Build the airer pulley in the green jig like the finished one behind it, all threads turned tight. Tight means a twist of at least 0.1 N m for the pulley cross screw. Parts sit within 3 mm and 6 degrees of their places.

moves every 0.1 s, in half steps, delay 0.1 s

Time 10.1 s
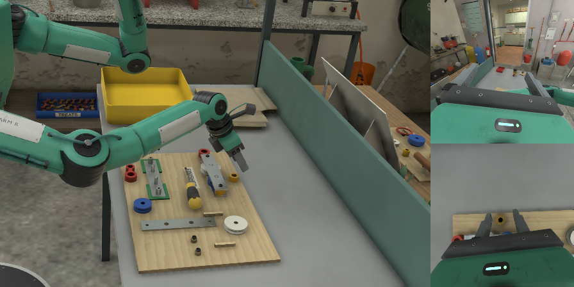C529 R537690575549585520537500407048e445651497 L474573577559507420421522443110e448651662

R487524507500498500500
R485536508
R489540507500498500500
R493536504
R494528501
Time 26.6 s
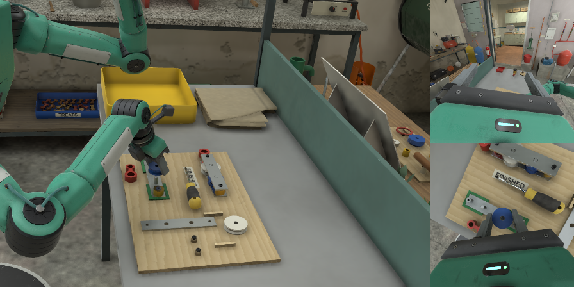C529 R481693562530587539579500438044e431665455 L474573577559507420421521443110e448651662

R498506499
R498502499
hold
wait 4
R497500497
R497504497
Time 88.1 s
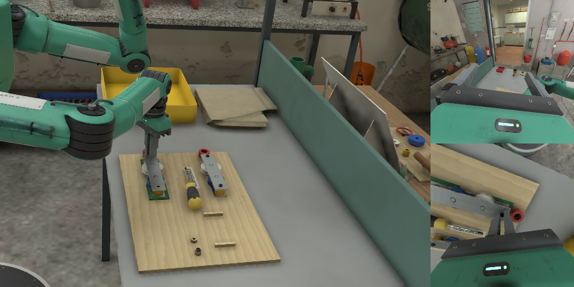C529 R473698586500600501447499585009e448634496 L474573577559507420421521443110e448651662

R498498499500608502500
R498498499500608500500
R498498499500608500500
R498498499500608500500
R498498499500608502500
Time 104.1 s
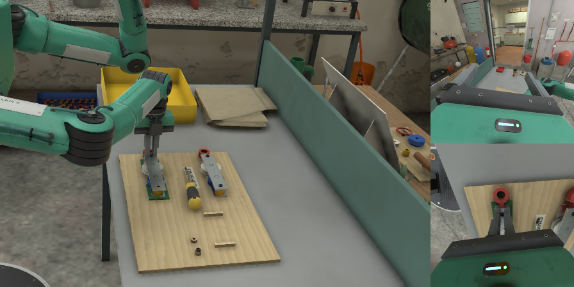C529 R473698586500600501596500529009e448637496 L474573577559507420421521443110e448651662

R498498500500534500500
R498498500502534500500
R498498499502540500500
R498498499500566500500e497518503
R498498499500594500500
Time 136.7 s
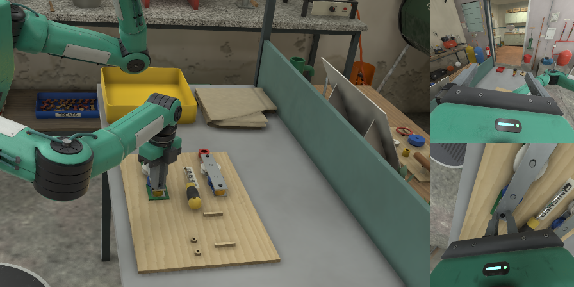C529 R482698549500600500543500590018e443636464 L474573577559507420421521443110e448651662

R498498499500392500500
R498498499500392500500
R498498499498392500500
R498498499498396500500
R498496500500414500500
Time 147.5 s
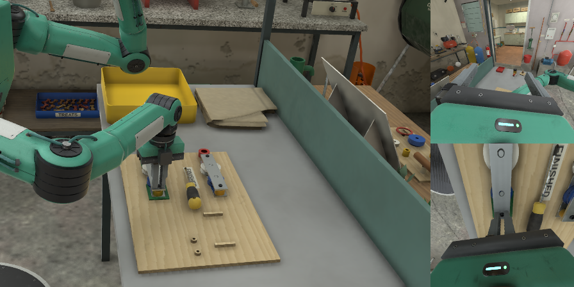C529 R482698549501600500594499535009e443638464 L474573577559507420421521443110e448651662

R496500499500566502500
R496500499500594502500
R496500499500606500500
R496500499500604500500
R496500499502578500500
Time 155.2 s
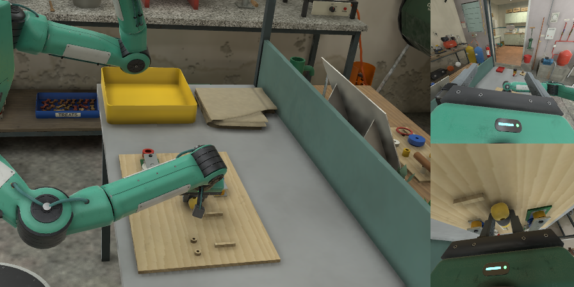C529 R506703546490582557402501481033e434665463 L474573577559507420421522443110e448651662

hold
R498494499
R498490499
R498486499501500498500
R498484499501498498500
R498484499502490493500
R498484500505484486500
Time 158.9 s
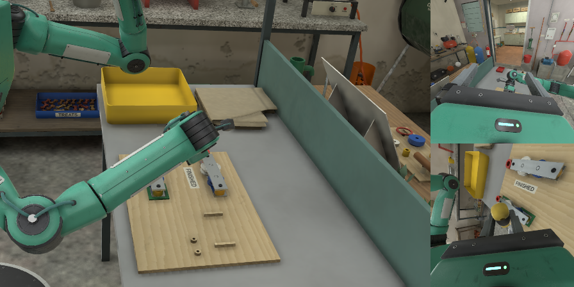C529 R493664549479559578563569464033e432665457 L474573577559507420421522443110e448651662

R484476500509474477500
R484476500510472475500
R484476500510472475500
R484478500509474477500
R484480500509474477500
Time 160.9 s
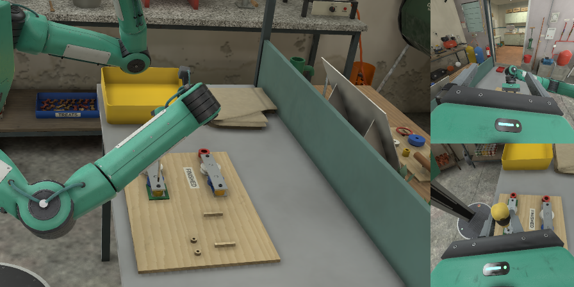C529 R482654550460562567586500551033e436659461 L474573577559507420421522443110e448651662

hold
R498498499500500500500
hold
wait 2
R496500501
R497504503
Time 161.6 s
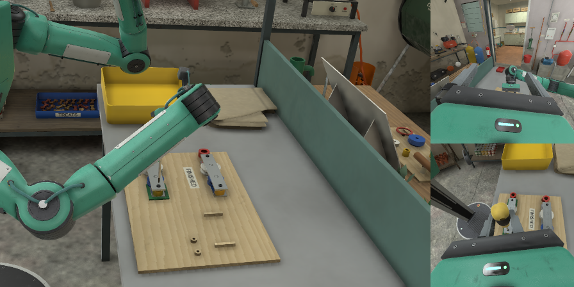C529 R482655550460562568586499551033e436660461 L474573577559507420421522443110e448651662

R499506502
R498506500
R498504499
R498504499
R498504499
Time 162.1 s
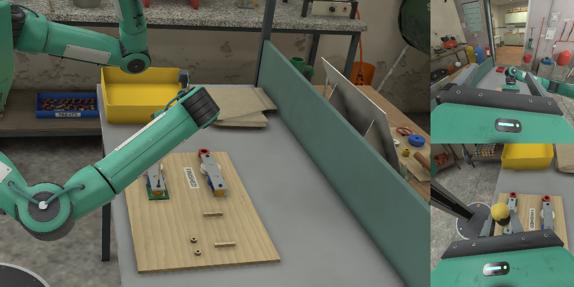C529 R482657550460562568586499551033e436661461 L474573577559507420421521443110e448651662

R498504499
R498504499
R498506499
R498498499
hold
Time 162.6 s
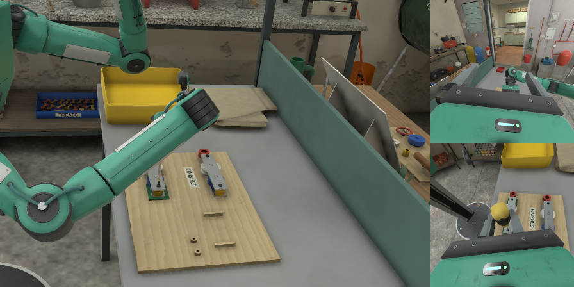C529 R481658550460562568586499551033e436661461 L474573577559507420421522443110e448651662

hold
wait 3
R498500500
R498504500
R500504500500508500500
R500504500500518500500
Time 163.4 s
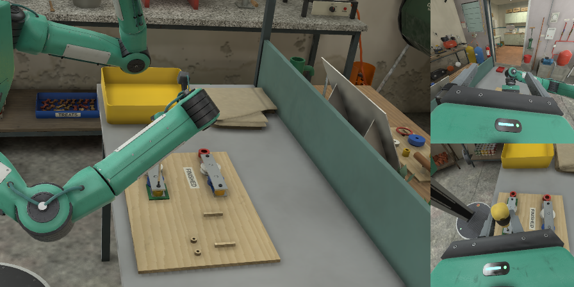C529 R482658550461562568586499551033e435661461 L474573577559507420421522443110e448651662

R500504500500528498500
R500504500500534498500
R500504500500538500500
R502506500500538500500
R502506500500538500500
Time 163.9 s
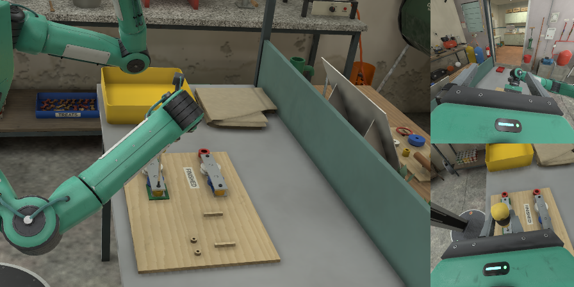C529 R482658551482562577597499523033e429666452 L474573577559507420421522443110e448651662

R500506500498538500500
R500506500498538500500
R502506500498538500500
R501506498498538500500
R501506498498538500500e484512487
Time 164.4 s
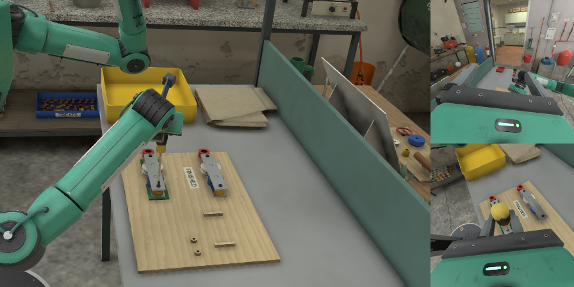C529 R483658551510561579599499488033e424669445 L474573577559507420421522443110e448651662

R500506498498538500500
R500504498498538500500
R500504498498540500500
R501504498498540500500
R501504498498538500500
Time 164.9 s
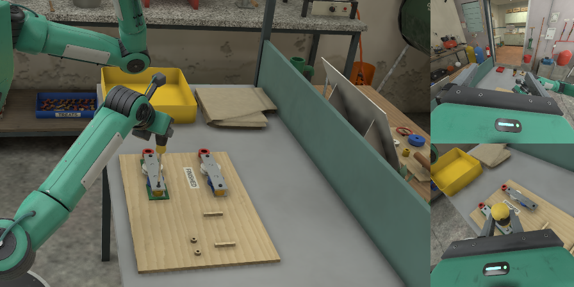C529 R483658551538561570588499453033e421671443 L474573577559507420421522443110e448651662

R501506498498538500500
R499506496498540500500
R499506496499538502500
R501506496499530502500
R500504498499520502500
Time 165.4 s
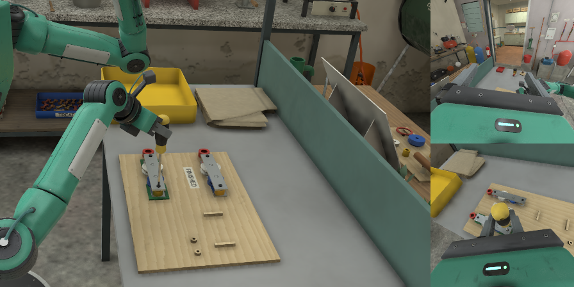C529 R483658550557561555570499428033e422672446 L474573577559507420421522443110e448651662

R500506498499516502500
R499506496500516502500
R499506496500516502500
R498498500500498500500
R498498500
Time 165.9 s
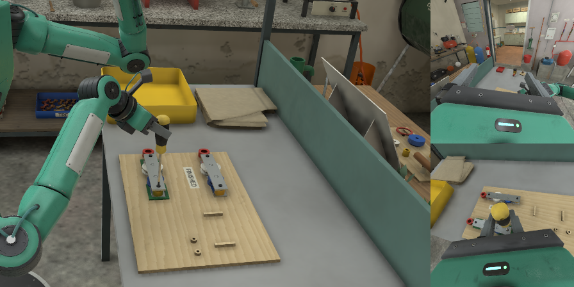C529 R483658550564561547559500419033e423673449 L474573577559507420421522443110e448651662

hold
hold
hold
R498500499500508500500
R498502499500518500500
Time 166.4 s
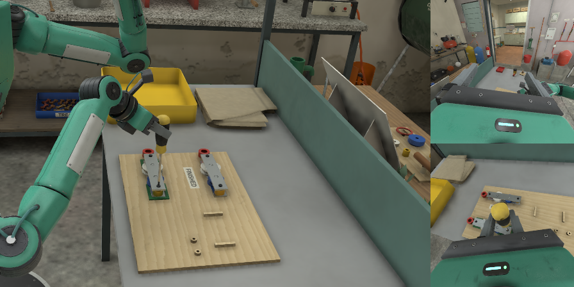C529 R484658550563561548561500421033e423673449 L474573577559507420421522443110e448651662

R498502499500522500500
R498504499500520500500
R498502499500514500500
hold
hold
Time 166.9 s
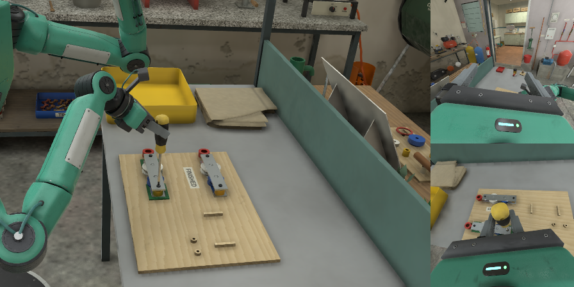C529 R483658550570560539550499413033e425674453 L474573577559507420421522443110e448651662

R500500498500492502500
R500496498500484502500
R502488500500486502500
R502480501499494504500
R500476506499492502500
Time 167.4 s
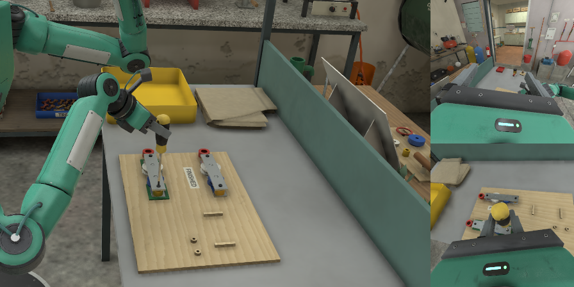C529 R484656550565562545557500418033e425672451 L474573577559507420421522443110e448651662

R497476511500486500500
R493480520502476500500
R491484531502468500500
R491490537500464500500
R489494538500464500500
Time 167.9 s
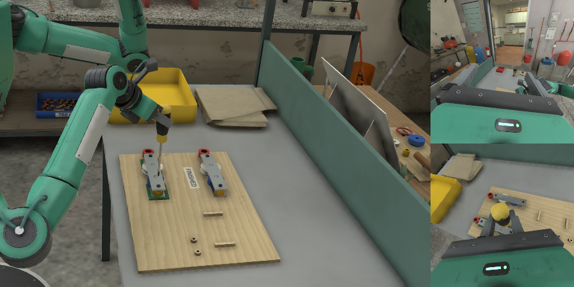C529 R483652556554562557573501431033e428668452 L474573577559507420421522443110e448651662

R489496538502464500500
R488496536501464498500
R488496536500464498500
R488498536500462500500
R488498534500462500500
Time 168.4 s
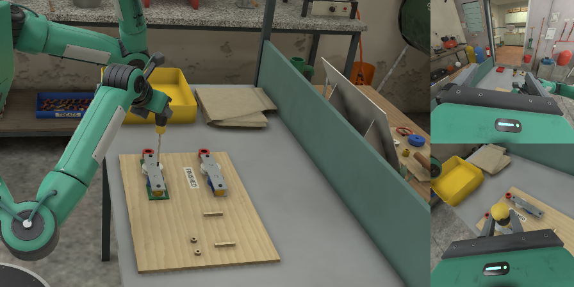C529 R480651567531562572592500460033e431667456 L474573577559507420421522443110e448651662

R486498534502464500500
R486498534502464500500
R488498534500464500500
R486496534500464500500
R485498532500464500500
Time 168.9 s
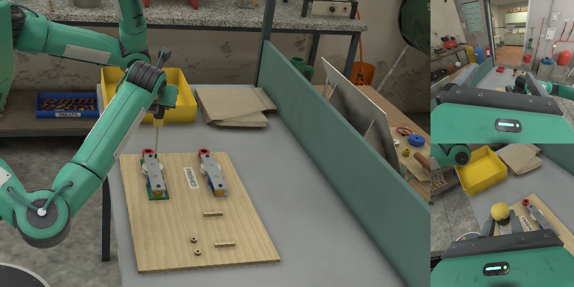C529 R477651576504562579600500495033e435665465 L474573577560507420421522443110e448651662

R487498530500464500500
R487498530502464500500
R487500530502464500500
R486502528500464500500
R489504521500466500500
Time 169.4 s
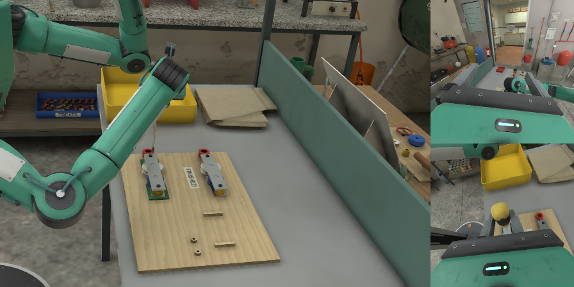C529 R474652585477561576596500530033e440661478 L474573577560507420421521443110e448651662

R489506513500470500500
R491506504500478500500
R494506500500486498500
R497504497500492498500
R498502499
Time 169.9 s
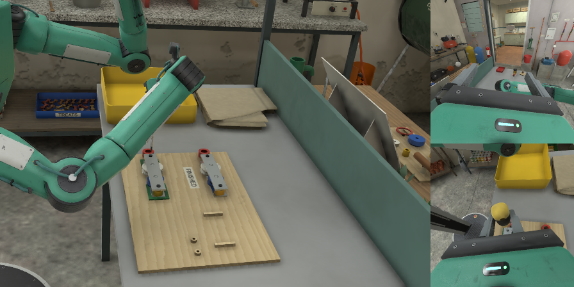C529 R473654588461562568587500550033e442659484 L474573577559507420421521443110e449651662

R498500499
hold
hold
R496500499
R494502501
R494504501
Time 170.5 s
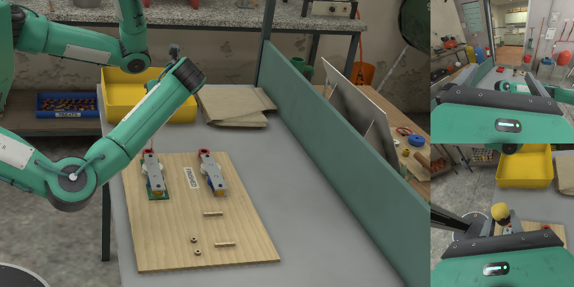C529 R472655588461562568586500550033e442660484 L474573577559507420421521443110e449651662

R496506499
R498508499
R498506499
R498504499
R498504499
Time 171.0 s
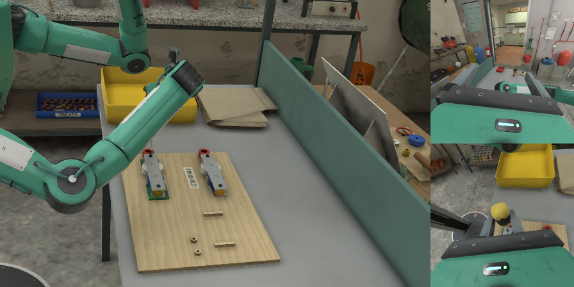C529 R472657589461562568586500550033e441661484 L474573577559507420421521443110e449651662

R497506497
R497506497
R498498499
hold
hold
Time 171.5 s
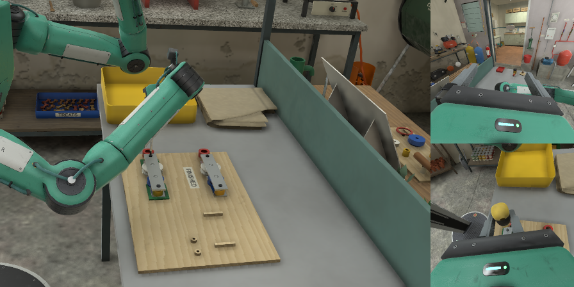C529 R472658588461562568586500550033e441661484 L474573577559507420421521443110e448651662

hold
hold
hold
R500500498
R500502500502502500500
R498504500502508500500
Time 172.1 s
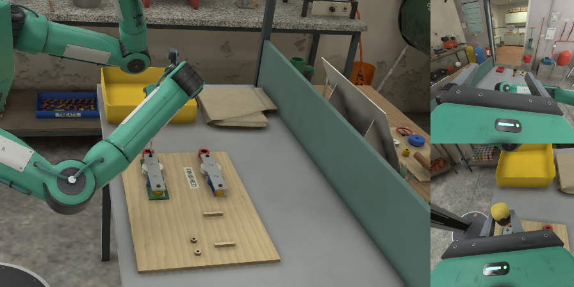C529 R472658588460562568587500550033e441661484 L474573577559507420421522443110e448651662

R498504500502518500500
R500504500500528500500
R502504500500534500500
R500504500500536500500
R502504500500536500500
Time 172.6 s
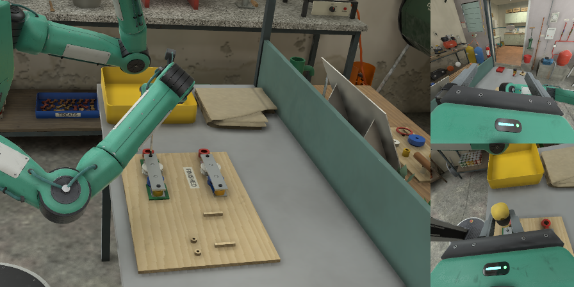C529 R473657589477561576596500529033e438665477 L474573577559507420421522443110e448651662

R502506500498536500500
R501506498498536500500
R500506498498536499500
R501504498498538500500
R501504498498538500500e492512492
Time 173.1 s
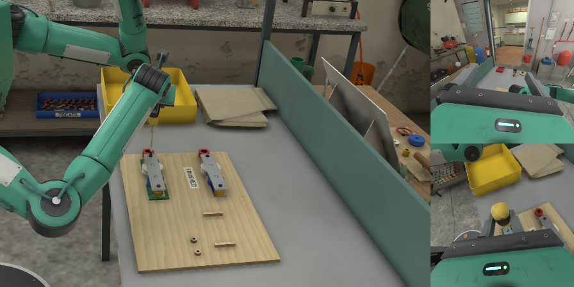C529 R473658589504561579600500495033e436667470 L474573577559507420421522443110e448651662

R501504496498536500500
R501504496498538500500
R501504496498538500500
R501504496498538500500
R501504496498536500500
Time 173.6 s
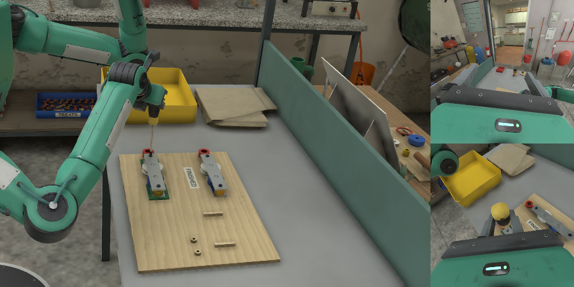C529 R474657589530561573593500462033e435669470 L474573577559507420421522443110e448651662

R499504496499528502500
R498498499500494500500
hold
hold
hold
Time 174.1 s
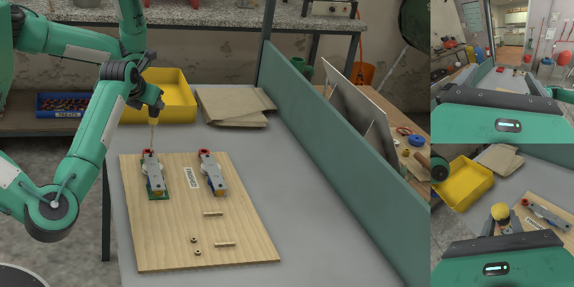C529 R474657588534561571590501456033e435669471 L475573577559507420421521443110e449651662

hold
R498500499500510500500
R499502496500518500500
R497502497500520500500
R500504498500520500500
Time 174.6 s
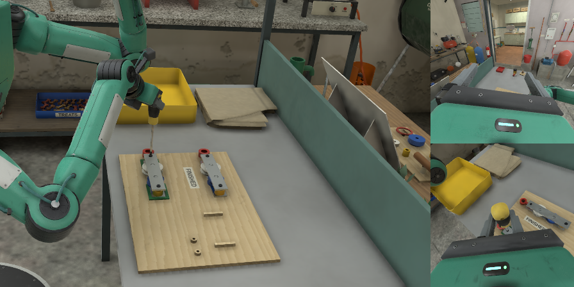C529 R474657588541561568586500449033e435669472 L474573577559507420421522443110e448651662

R500504498500514500500
hold
hold
R500500498500492502500
R500494500500484502500
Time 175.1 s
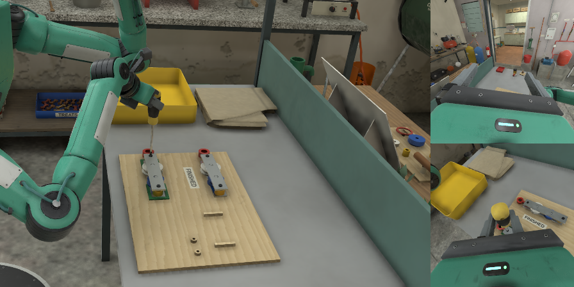C529 R474657588545561566583500444033e435670472 L474573577559507420421522443110e448651662

R498488500498486500500
R498480500498494500500
R500476498501502504500
R500476494502508510500
R506482484503514514500
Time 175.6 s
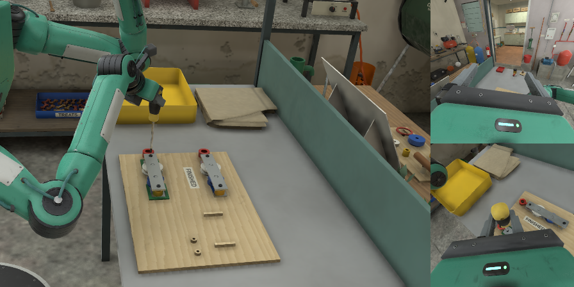C529 R474654588538563568586503449033e437666473 L474573577559507420421521443110e448651662

R513490478504520517500
R515496476504524524500
R514500474504526526500
R514504474504528526500
R514508474504528526500
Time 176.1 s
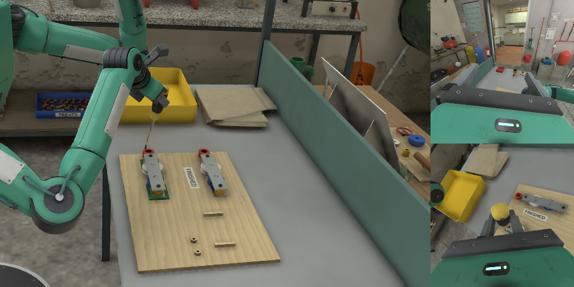C529 R479653583538569562571521433033e437666474 L474573577559507420421521443110e448651662

R514510474506526525500
R514512474506526525500
R514514474504528526500
R512514474504526526500
R512516474504526526500
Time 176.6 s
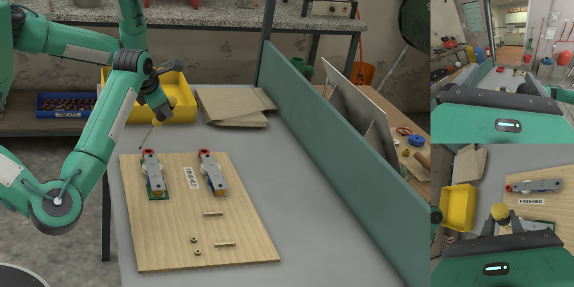C529 R484657576535575555543539419033e436668474 L474573577559507420421521443110e448651662

R514518474504528526500
R512520474504526526500e494516508
R513520476504526526500
R513522476504526526500
R512522474504528526500
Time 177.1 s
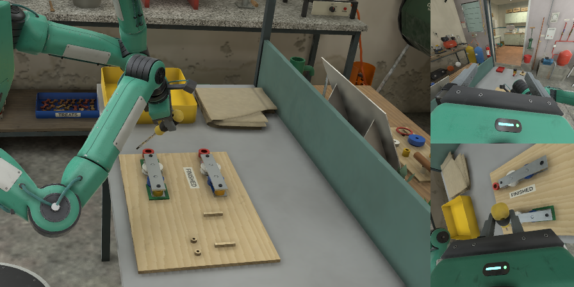C529 R488662570528582550510550414033e435671476 L474573577559507420421521443110e448651662

R512522474506528525500
R513524476506526525500
R513524476504526526500
R513524476504526526500
R512526474504526526500
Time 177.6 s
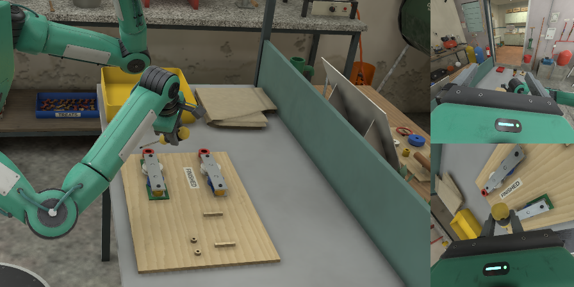C529 R493670563520586548475552418033e433674476 L474573577559507420421521443110e448651662

R512526474504526526500
R513524476504526526500
R511524477504526526500
R513524476506528525500
R513524476506528525500
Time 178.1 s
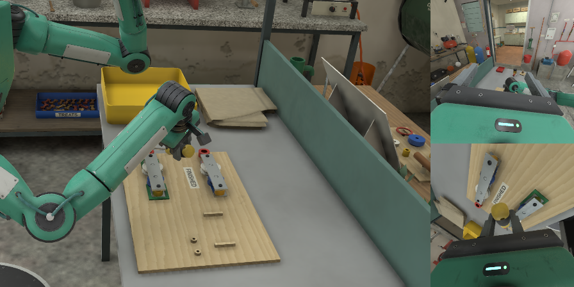C529 R497677557509587548443544431033e432676477 L474573577559507420421521443110e448651662

R511524477504526526500
R511522477504526526500e499506511
R513522478504526526500e497506513
R513522478504526526500
R511524479504526526500
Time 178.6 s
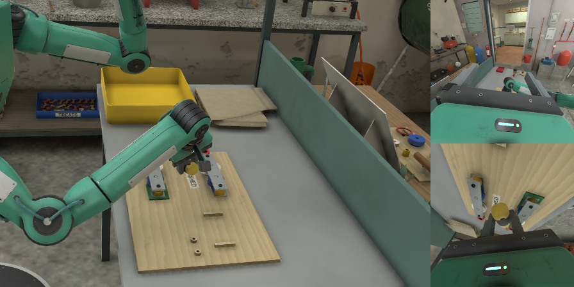C529 R501685551500586550418529450033e431678478 L474573577559507420421521443110e448651662

R511526479504526526500
R509526479506526525500
R508526482506526523500
R507528486503524522500
R504526491502518518500
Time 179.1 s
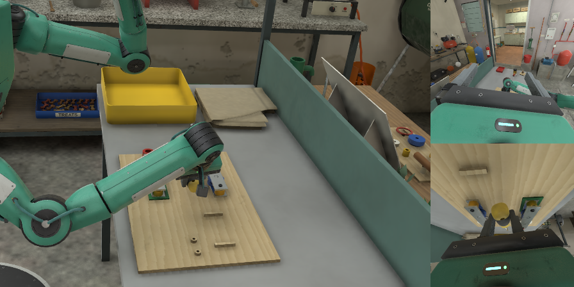C529 R505693546492583555404508473033e430680479 L474573577559507420421521443110e448651662

R501524496503512512500
R498522499502508508500
R498518499501506504500
R498512499
hold
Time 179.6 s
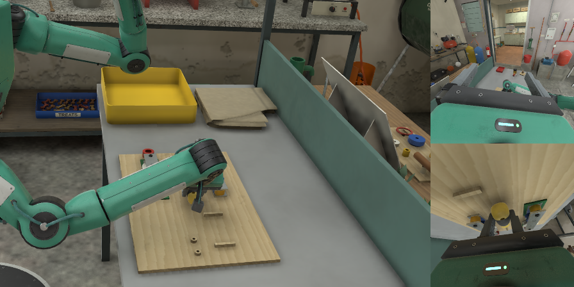C529 R505699546490582557401499483033e429682480 L474573577559507420421521443110e448651662

R498500499
hold
hold
R502500500500498498500
R504502499501496496500
R502504500
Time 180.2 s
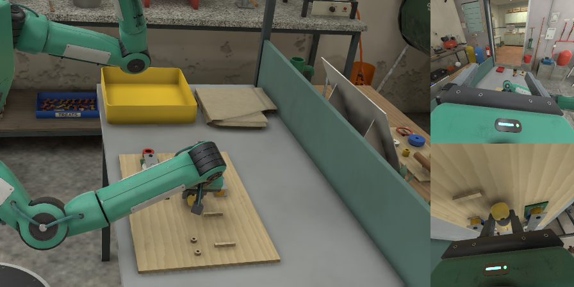C529 R506700546490582557402501482033e429682480 L474573577559507420421522443110e448651662

R500506498
R498506499
R498504499
R498500499500500500500
hold
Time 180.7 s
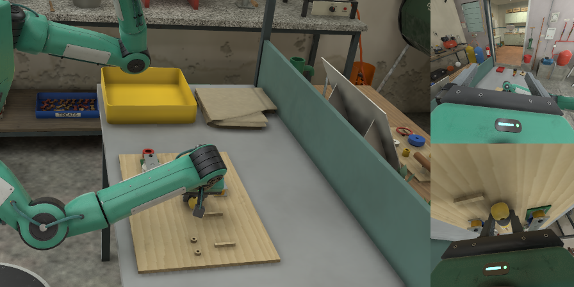C529 R506702546490582557402501481033e429682480 L474573577559507420421521443110e448651662

hold
R498498499500500500520
hold
hold
hold
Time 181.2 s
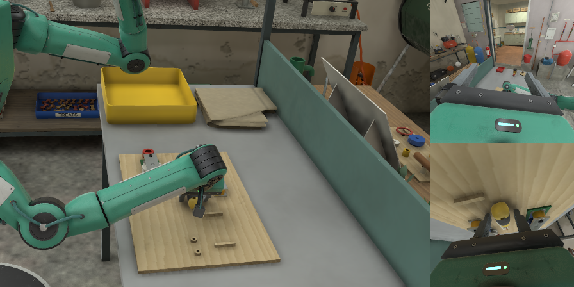C529 R506702546490582557402501481053e429682480 L474573577559507420421522443110e448651662

R498490499
R498476499
R498460499498500500500
R495446497496500499500e516480506
R488430495491500498500e520470491
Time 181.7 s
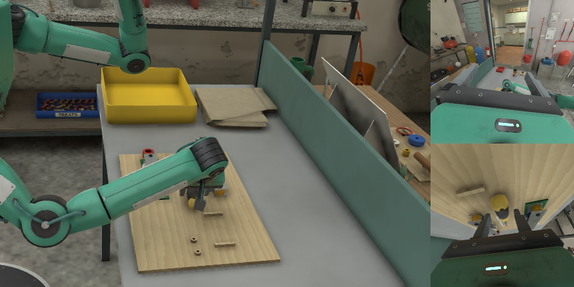C529 R506694545490583555402501481053e431679480 L474573577559507420421521443110e448651662

R481418490484500496500e526448463
R471418484478500495525e529430441
R458422481477500498500e525422434
R454434481477500498500e519424442
R458450481476500496500e514434455
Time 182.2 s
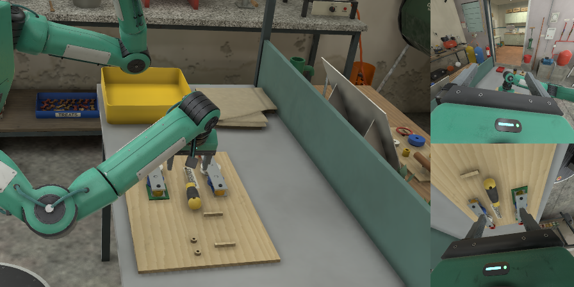C529 R498674542494592538402501481078e437662465 L474573577559507420421521443110e448651662

R465466484481500497500e509450469
R474476488485500499500e508460482
R486484493489500499500e506472492
R493492496
hold
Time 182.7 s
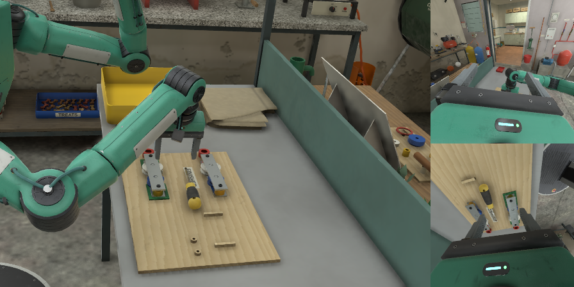C529 R492669539496597526402501481078e438653460 L474573577559507420421521443110e448651662

hold
hold
hold
hold
hold
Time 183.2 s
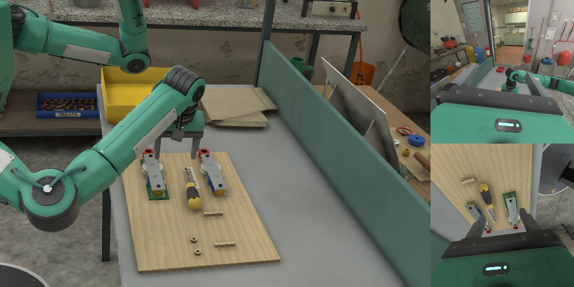C529 R492669539496597526402501481078e438653460 L474573577559507420421522443110e448651662

hold
hold
hold
